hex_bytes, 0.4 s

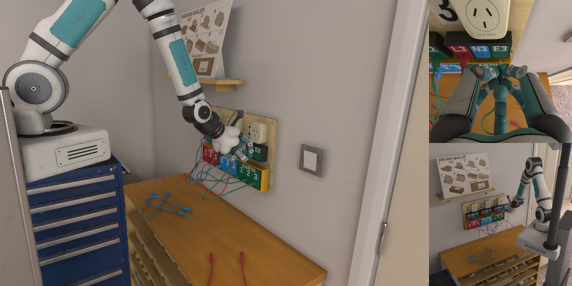R 109 287 895, 63 67 40, -14 60 -79, 15, tips 0 -18 147, 17 -5 147, 4 8 143, 12 -17 93, -10 -2 144. Camera 593, 0 26 97, 100 -2 0

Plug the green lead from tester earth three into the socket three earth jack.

8057FC81D7CE7D4807EB2800800800800800800800800800800800800800800800
